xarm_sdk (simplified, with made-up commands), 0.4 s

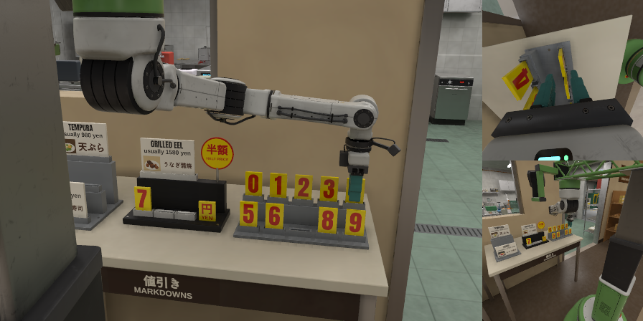R 721 -470 145, 0 1 -100, -99 10 0, 32. Base. Camera -403 -253 575, 95 7 -29, 8 -100 1
arm.set_servo_cartesian([720.8, -469.8, 145.0, 179.7, 0.3, -96.0])
arm.set_gripper_position(292)
base.move(0.0, 0.0, 0.0)

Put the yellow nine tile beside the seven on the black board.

arm.set_servo_cartesian([719.4, -478.1, 124.3, 180.1, 0.1, -96.0])
